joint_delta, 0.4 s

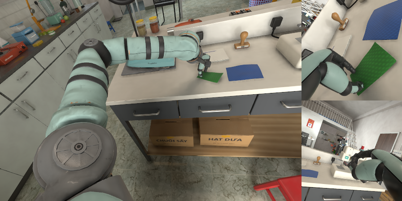R joints 166 64 -147 144 6 -56 -173, 487 -53 210, 38 60 -70, 82 12 55, 0, tips 28 65 79, 24 92 102, 4 34 54. L joints 82 86 -74 98 79 -58 72, 626 389 14, 1 0 -100, -98 -18 -1, 12, tips 13 -22 104, 13 -57 105, 5 -37 61. Torso joints 123. Camera 199 70 426, 29 64 -71, 76 -60 -24

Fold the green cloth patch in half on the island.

R500500500500500500500500t500500500i500500500m500500500 L499499499499499501500494t500496499i501503499m500500495
